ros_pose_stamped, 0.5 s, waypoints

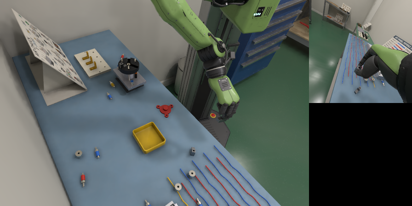R 430 -259 202, 20 8 -98, 98 4 20, 3, tips 16 33 124, 16 57 126, 7 45 63, -10 43 56. Base. Camera 773 -644 758, -61 22 -76, 27 96 6
pose: {position: {x: 0.4296, y: -0.2595, z: 0.2015}, orientation: {x: 0.686, y: 0.719, z: 0.100, w: 0.044}}
gripper: {position: 0.0032}
thumb: {thumb_x: 0.0158, thumb_y: 0.0326, thumb_z: 0.1239}
index: {index_x: 0.0161, index_y: 0.0569, index_z: 0.1258}
middle: {middle_x: 0.0068, middle_y: 0.0447, middle_z: 0.0628}
ring: {ring_x: -0.0100, ring_y: 0.0428, ring_z: 0.0557}
base: {forward: 0.0000, left: 0.0000, turn_left: 0.000}

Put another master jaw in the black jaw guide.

pose: {position: {x: 0.4286, y: -0.2598, z: 0.2013}, orientation: {x: 0.686, y: 0.720, z: 0.100, w: 0.044}}
gripper: {position: 0.0000}
thumb: {thumb_x: 0.0159, thumb_y: 0.0407, thumb_z: 0.1219}
index: {index_x: 0.0178, index_y: 0.0481, index_z: 0.1230}
middle: {middle_x: 0.0068, middle_y: 0.0448, middle_z: 0.0628}
ring: {ring_x: -0.0099, ring_y: 0.0424, ring_z: 0.0560}
base: {forward: 0.0000, left: 0.0000, turn_left: -0.216}
